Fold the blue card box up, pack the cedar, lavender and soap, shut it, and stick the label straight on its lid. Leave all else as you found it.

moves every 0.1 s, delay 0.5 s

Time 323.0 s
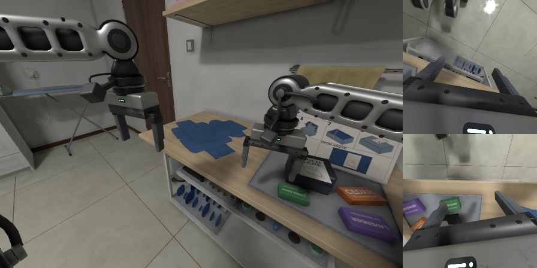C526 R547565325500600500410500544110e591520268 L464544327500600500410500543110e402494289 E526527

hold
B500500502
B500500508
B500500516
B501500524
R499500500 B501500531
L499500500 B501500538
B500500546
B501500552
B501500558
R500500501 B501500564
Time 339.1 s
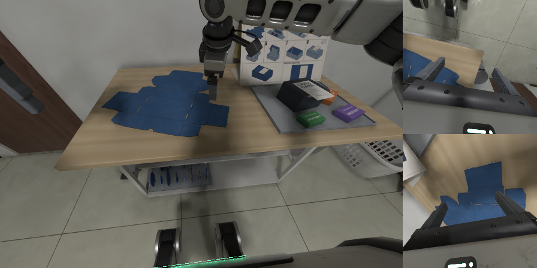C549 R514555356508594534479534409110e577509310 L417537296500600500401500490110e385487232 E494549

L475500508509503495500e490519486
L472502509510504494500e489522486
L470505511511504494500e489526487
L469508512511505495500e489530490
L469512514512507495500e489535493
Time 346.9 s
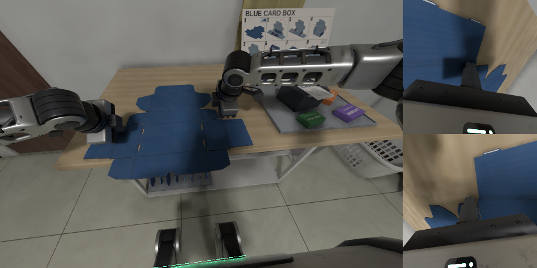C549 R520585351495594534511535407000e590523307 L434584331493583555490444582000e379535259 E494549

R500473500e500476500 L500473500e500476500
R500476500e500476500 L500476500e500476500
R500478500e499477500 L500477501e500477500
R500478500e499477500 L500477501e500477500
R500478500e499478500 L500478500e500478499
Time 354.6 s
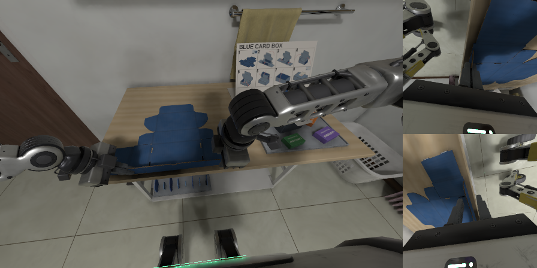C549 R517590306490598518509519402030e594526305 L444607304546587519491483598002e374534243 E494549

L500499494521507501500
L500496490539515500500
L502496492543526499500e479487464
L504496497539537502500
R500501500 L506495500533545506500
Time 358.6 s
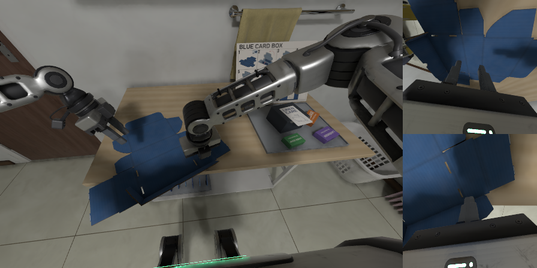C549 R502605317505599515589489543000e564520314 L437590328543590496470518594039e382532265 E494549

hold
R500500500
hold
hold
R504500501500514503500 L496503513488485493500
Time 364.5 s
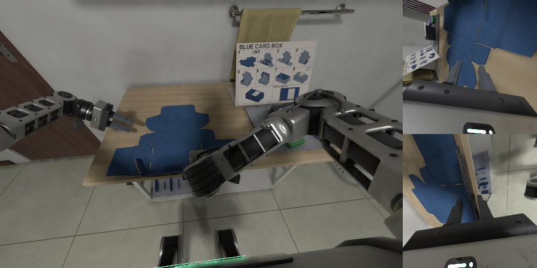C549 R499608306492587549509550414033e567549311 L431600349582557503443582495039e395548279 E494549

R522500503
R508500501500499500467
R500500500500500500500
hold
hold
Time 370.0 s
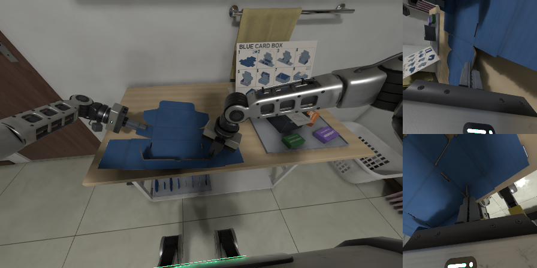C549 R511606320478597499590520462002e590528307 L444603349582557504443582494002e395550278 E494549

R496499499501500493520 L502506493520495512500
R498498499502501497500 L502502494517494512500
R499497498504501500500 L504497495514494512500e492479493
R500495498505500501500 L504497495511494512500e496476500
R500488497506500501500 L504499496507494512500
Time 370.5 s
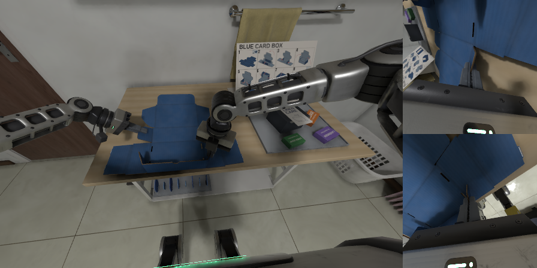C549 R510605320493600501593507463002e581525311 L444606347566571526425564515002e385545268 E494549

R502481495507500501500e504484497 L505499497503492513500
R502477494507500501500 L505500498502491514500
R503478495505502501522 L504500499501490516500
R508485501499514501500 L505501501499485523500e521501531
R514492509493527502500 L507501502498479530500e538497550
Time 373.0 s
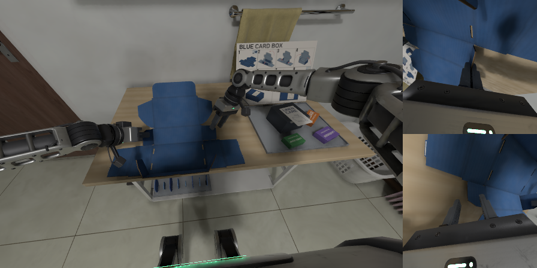C549 R517606355462591484429460441044e581535311 L447603341540563567409532524002e379544255 E494549

hold
R492504499499500500500
R482509498498499499496
R481505493
R489494486499500500460
R495488484500500500460
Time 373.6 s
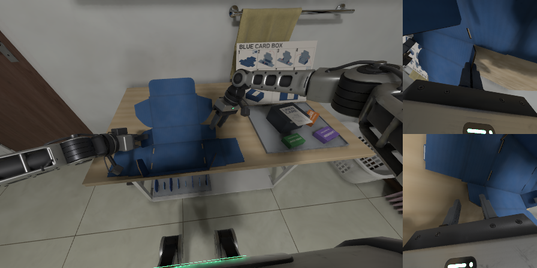C549 R517606356462591485429461441044e581535311 L447603340542557571410531529002e378546252 E494549

R495494485e509489497
R500501491e504491499
R500501494e502497499
R500501498499500499500e498500501
hold
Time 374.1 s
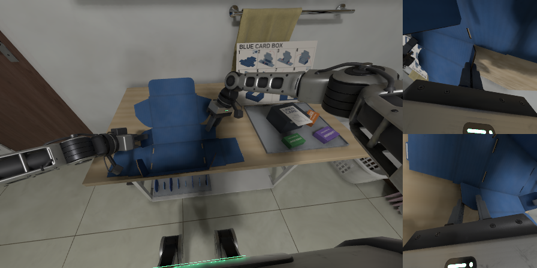C549 R511606353462591482430459441015e578535312 L446604340542558570409532528002e378546252 E494549

hold
hold
L497500499501500501520
L497495495500500500500
L491485485
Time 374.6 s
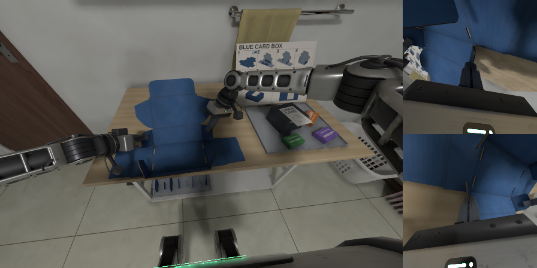C549 R509604348462591484430460441002e581532311 L447604340543557570410532529002e378546252 E494549

R500500500501500499500 L485479477500502501540
R499500499502505496500 L488485480500508504540
R498500498504509493500 L495492489500514508536
R497500498505511491500 L498496495499517510500
R497500499505512491500 L498497495499518510500
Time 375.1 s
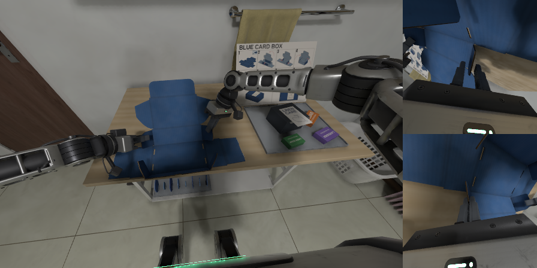C549 R509604348462591482430459442002e580533311 L446601336543557570410533529022e377543248 E494549

R497500499505512491500 L498497495499519509500
R496500498506514489500 L499497493498522512500
R494500497507519486500 L500496491498528515500
R492500496507522484500e467475504 L500494489498532516500
R490501496507525482500e455479504 L500494488498538518500
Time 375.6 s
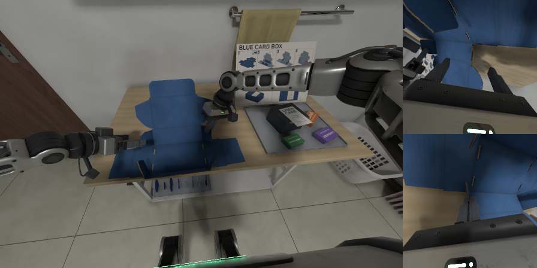C549 R508604347470595491419469450002e580529311 L442596330549563560414523546088e374534245 E494549

R488502496508530479500e443485502 L502495488498544523500
R487504497509534478500e435494499 L504497490502545528500
R487505499510535478500e436509496 L506499492510543531500e514483530
R494504499507518489500e472512499 L507501494518540532500e514483524
R503502498502490506500 L508502496522538532500e513485521
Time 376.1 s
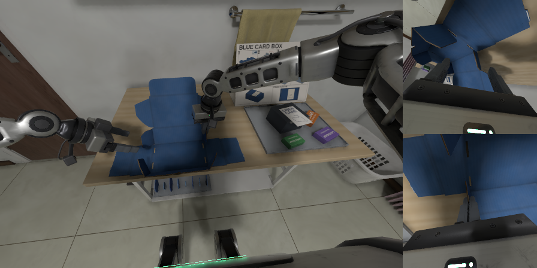C549 R505603345492599507403494479002e570518313 L441594325554578532442507581088e375529249 E494549

R512500498498471517500 L510503497524538532500
R514501499497466519500 L512504499524538532500
R513502501496466519500 L512505500524537532500
R513503502496465519500 L512504500524537532500
R512504503497465520500 L511503500525537531500
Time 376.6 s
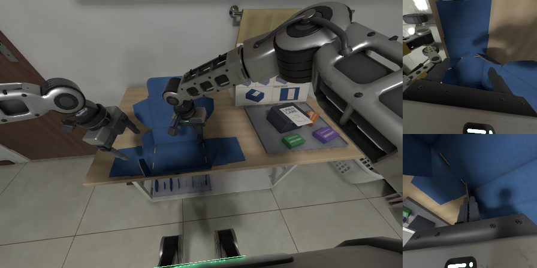C549 R500603344526595516405522524002e544517313 L444593321520597515520481596088e382522264 E494549

R511504505498465520500e546536488 L510503500526536531500e511529516
R509504505499474514500e531535490 L509502500528526525500e506549507
R505503503500488506500 L506499500532511515500e511552508
L505497499536502507500
R501502501 L505497498529500503500
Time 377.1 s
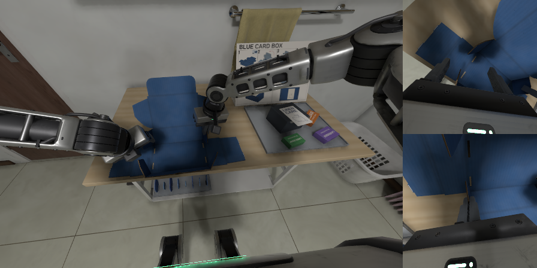C549 R507603345476597511411483458002e580521311 L450595320488579560591485538088e392520279 E494549

L503498498515500501500
hold
L499501501
hold
L499503498503499501500
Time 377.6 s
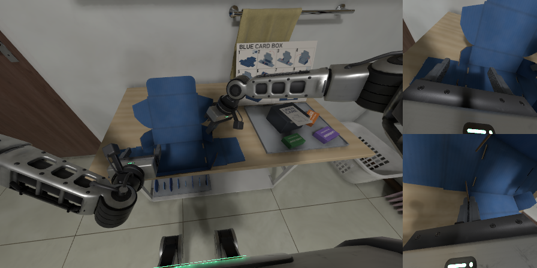C549 R509603346462593502426471439002e588530308 L454595319487533594599500513088e400543285 E494549

L500506494510500501500e505522496
L500508494513500502500e504528493
L499508500512500502500e504522494
L499505504508501501460e502511496
L499503503503501500460e501504498
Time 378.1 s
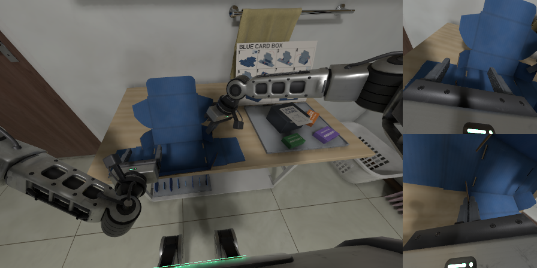C549 R509603346462593502426471439002e588530308 L454595318487527595599500514088e401545285 E494549

L499501501500500500460e499501499
L500500500500500500460
L500500500500500500460
hold
hold
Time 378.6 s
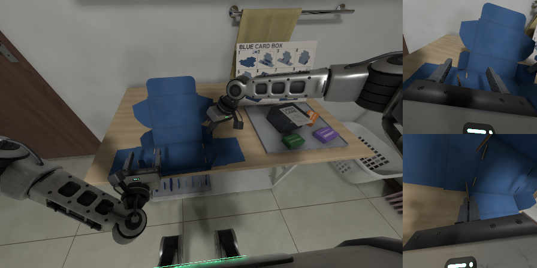C549 R509603346462593502426471439002e588530308 L454598318487510599599500513049e403555283 E494549

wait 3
R501501501501500500500 L500504504493500499500e491497494
R501500500500501500500 L498510512482501498500e478493483
R500500500500502500500 L497515517474501497500e474487481
L496518517472501497500
R499500501500501500500 L497521515471502497500
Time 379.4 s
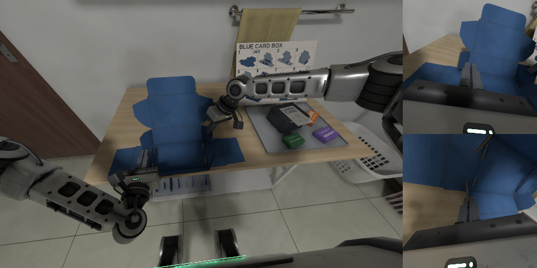C549 R509603346462592502426471439002e588530308 L454598318486510599599500514002e403555283 E494549

L497522513471501497500
L497520509478501497500
L498515504490501498500
R500500500 L498510502
hold
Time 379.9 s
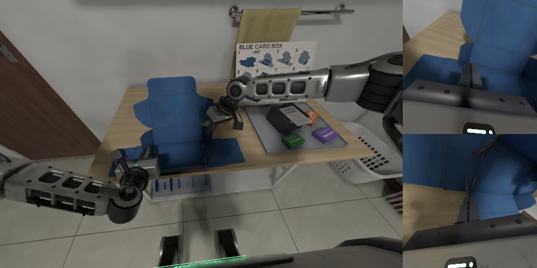C549 R509604345462592502425470441002e588530308 L453604324489547588599500513002e393547277 E494549

L498508500501500501540
L498508500501500501540
L498505502502500500540
L498504502502500500540
L498504502502500501540
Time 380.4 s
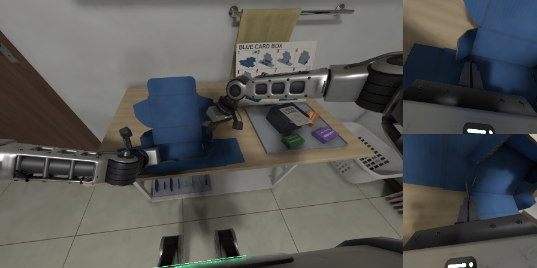C549 R509603345462592502425470442002e588530308 L453609328492569572599499511002e392543277 E494549

L498504502502500501513
hold
hold
R500501499507500500500
R501502494517501501500
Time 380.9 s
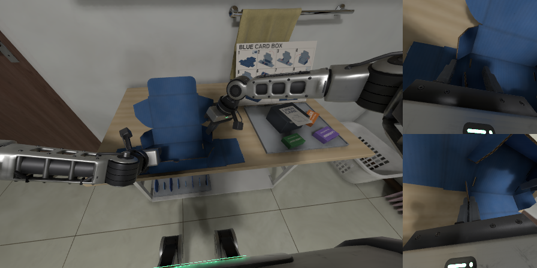C549 R509603345462592502425470442002e588530308 L453610327493569572599499511084e392543277 E494549

R502503491523500502500
R502504490523499503500
R502505490523499503500
R501506490523499502500e519534486
R500506491521499502500e515538486
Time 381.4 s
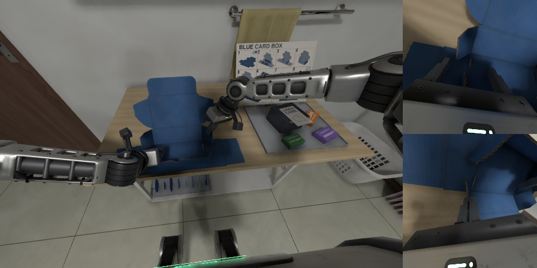C549 R509604345462592508424474440002e591528307 L453610327493569572599499511088e392543277 E494549

R500503495512499501500
R499501499504499500500 L498504501502499501460
L498504501502499501460
L498504501502500501460
L498504502502500501460
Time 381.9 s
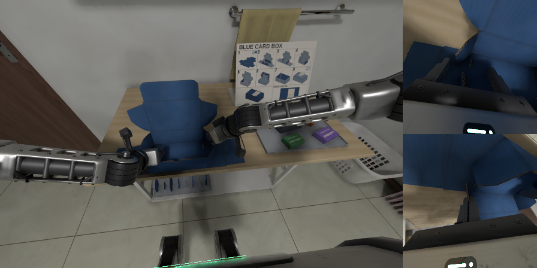C549 R510605339457578546425498434002e600538301 L453610327493569572599499511088e392543277 E494549

L498504502502500501466
hold
hold
L498504501
hold
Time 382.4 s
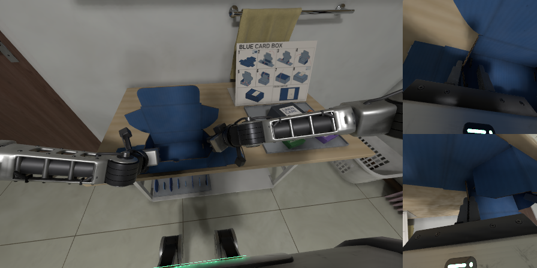C549 R510606338456574551425502434002e601539300 L453610327493569572599499511019e392543277 E494549

L498503501
L498502501
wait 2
R501498499500500500520
R504494496
R511482490
R515474483500498498522
R512480486498489490500
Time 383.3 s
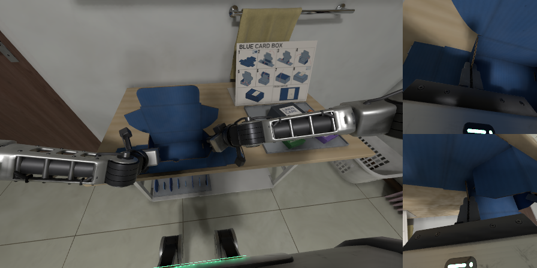C549 R510606338456574551425502434002e601540300 L453610327492569572599499511003e392543277 E494549

R507492494496478480500
R503497498494473475500
R503498498494472474500
R503498498494472475500
R503499498494472475500
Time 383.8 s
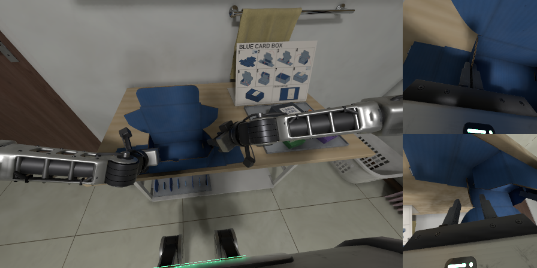C549 R515597332457577548430505429044e606533297 L453610327492569572599499511003e392543277 E494549

R503501498494472475500e462480516
R502506497494474476500
R499521498496482484500
R494534498499492493503
R480528497500498498500
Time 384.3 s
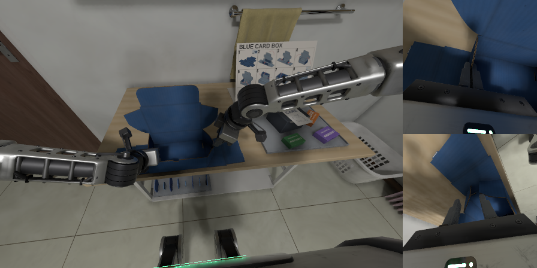C549 R517596331477594525474518405044e596518303 L453610327492569572599499511003e392543277 E494549

R465512496500500500506e465508510
R456502496
R458500496500500500540
R472500496500500501540
R489500498500500501512
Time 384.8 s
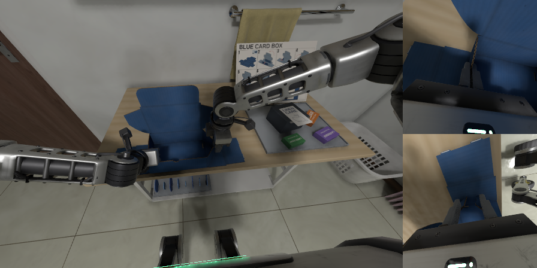C549 R514607330499599514510514402047e576518312 L453610327492569572599500511003e392543277 E494549

hold
hold
hold
R498497499500500501490
R500485499500500501490
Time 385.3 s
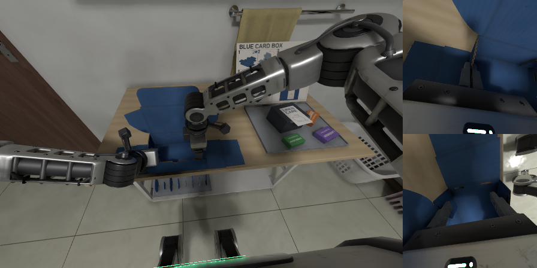C549 R499607328500599514510514401090e562519314 L453610327493569572600499510003e391542276 E494549

R506471500500500501490 L500502502501498501500
R521460503499502501490e528475492 L500502502
R535458504496506503490e543476487
R548471505491514507460e558489482
R555488506487521511460
R549500506481530515465
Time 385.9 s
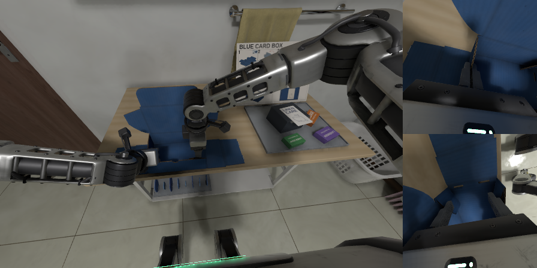C549 R499603328499599514510514401074e563518314 L453610327493569572599499511003e391542277 E494549

R539505505477537518500
R534508505475540519500e545525473
R533510504475540520500e539525472
R533510504476540520500e535522469
R533510505476540519500
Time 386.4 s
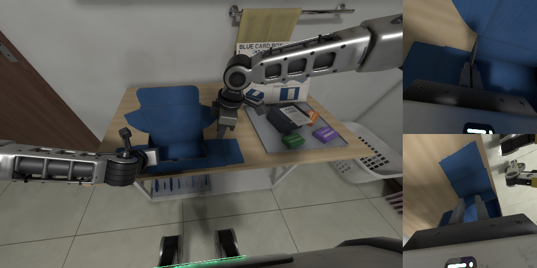C549 R520588330488599501485499401010e588511306 L453610327492569572599500511003e392542277 E494549

R532510505476540520500
R530509505477538519500
R520506503486524512500
R507502501495508504500
hold
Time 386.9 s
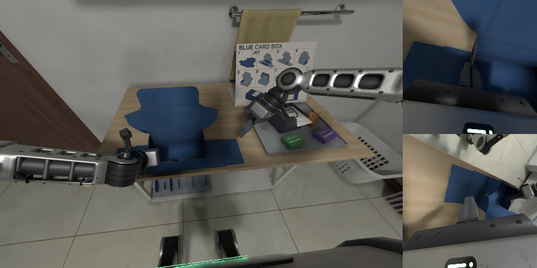C549 R540593333442580483433441454000e614526288 L453610327492569572599500511003e392542277 E494549

hold
hold
R500500500500500500500
R499506500500500501500 L499502501502500498500
R497517500500500503500 L498502501502499493500
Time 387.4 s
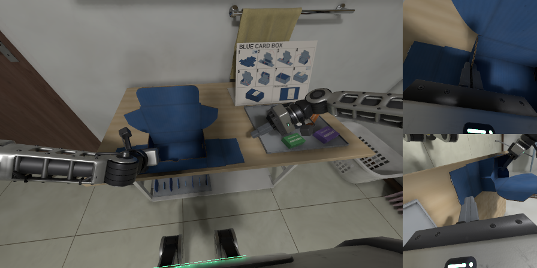C549 R549596334424564492436423493000e621532279 L453610327492569572599500511003e392542277 E494549

R494525500500500503500 L497502501502499489500
R492527500 L497502501503500488500e488497485
R486522499 L497502501502500491500
R476513498
R473502497 L500502501501500502500
R476493497 L501502501501500507500
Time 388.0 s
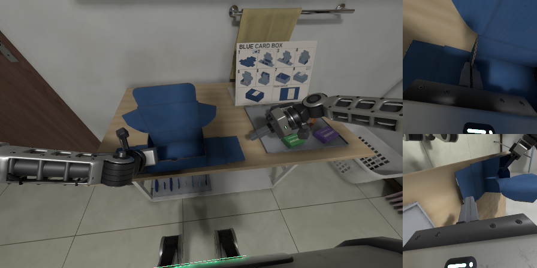C549 R548600334422562492438422493000e620534280 L452610327496569572599493512003e390542275 E494549

R481486499500500501530 L502502501500500510500
R483480499499500502500 L502502501500500511500
R480477498499500504540 L502502501501500509500
R474478497500500506525 L501502501501500505500
R469481497500500507522 L500502501
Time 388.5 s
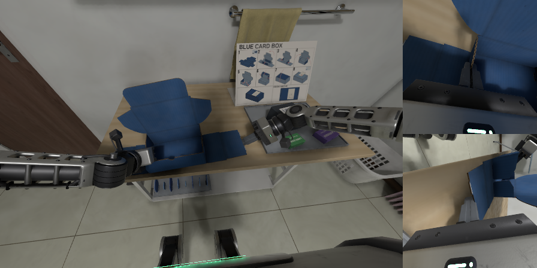C549 R537607333422562492438422493000e616538285 L452610327500569573599487511003e388541273 E494549

R465486497499500506500
R464491497499500504500e488509512
R465496497e488511511
R468501497500500502500e487511511
R471504497500500503500e487508511
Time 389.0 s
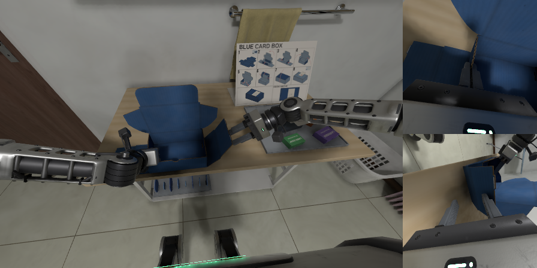C549 R525596332417556492445417494068e614537287 L453610327493569572599499511003e392542277 E494549

R476508497500500494493e484495516
R481510497502500478500e475471526
R486511498504499465491
R492512499504500458500
R498512500504500458500
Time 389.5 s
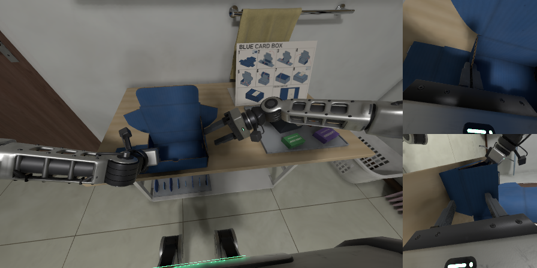C549 R507595330414551491449414494068e608541294 L453610327492569572599500511003e392542278 E494549

R501509501504501463500
R502508502504501468497
R501509502504500471500e445488508
R502511502508501477493e458498505
R503511503516501487500e477501502
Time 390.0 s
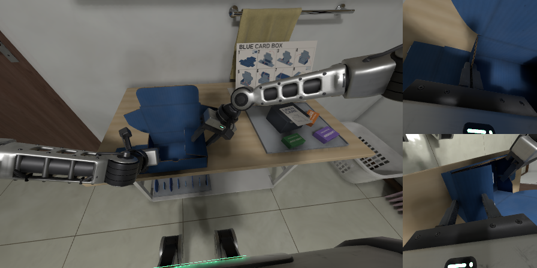C549 R500600329456590495411456490054e584517309 L453610327492569572599500512003e392542278 E494549

R505513506523501494495e492504501
R506514510526501498500e499514503
R506516515527500501511e507526505
R508517517527499504500e515536505
R508513515521499504491e515531503
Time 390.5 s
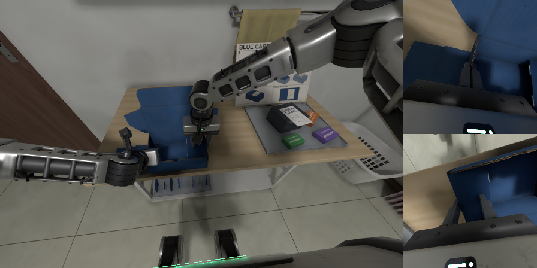C549 R501604330500599510401501490044e560510313 L453610327492569572599500512003e392542278 E494549

R507507509510501501500
R506502505503503495476
R511501505501507489500
R512501505501505487490
R511502504501498486490
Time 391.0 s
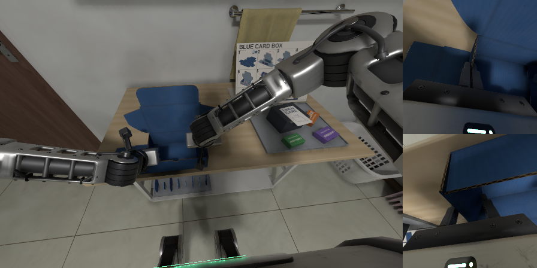C549 R504611336498586550400503491050e562519314 L453610327492569572599500512003e392542278 E494549

R508503502500494489491
R506503502500497494491
R506505502499501497500
R506506502499502499500
R505508502499502499500
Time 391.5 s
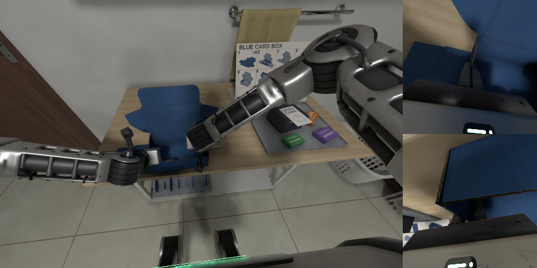C549 R506611338507583556401513494018e560523315 L453610328491569572599500513003e393542279 E494549

R505512502500502498492
R505516502e499515501
R506520502500503495496e496521501
R506523502500503493500e491519501
Re488515501
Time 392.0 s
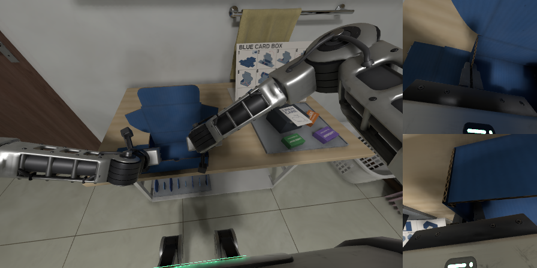C549 R505611337503583556401512488014e560523315 L453610328491569572599500512003e393542278 E494549

R506517501
hold
R506517501499503493509
hold
hold
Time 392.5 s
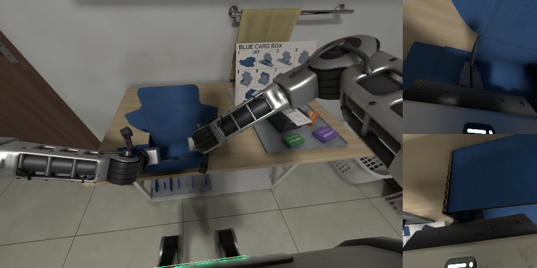C549 R505613338500583556401508487013e564526315 L453610328491569572599500512003e392542279 E494549

hold
hold
hold
hold
hold
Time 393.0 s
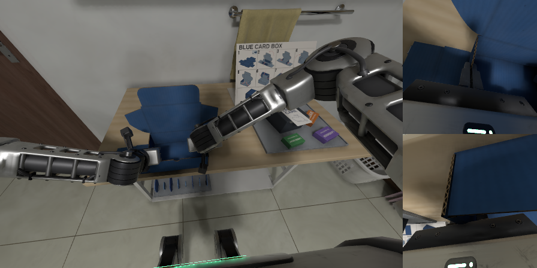C548 R506614338504584554401512488022e563527315 L453610328491569572599500512003e393542279 E494549

R498510504502501506500 L498502500502501500515
R495506505502500513500 L498498499500501500500
R496502505502500510500 L497477495494501499500
R500500505502500503478 L497457493487498497527
L496460492486484490500
R501501502 L493477494487467483500
L490489496488457479500
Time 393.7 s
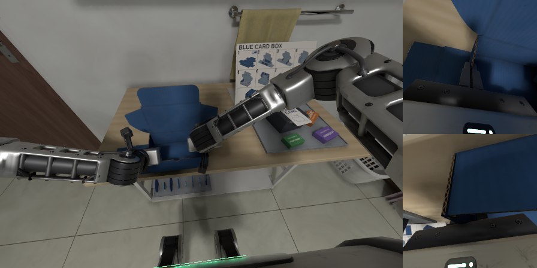C548 R505614338502585553401509488022e564527315 L453610328491569572599500512005e393542279 E494549

R501502501 L488494497489454479500
L487498497489454479500e497500496
L487501498489454479500
L487506499489454479500
L487514499489456480500
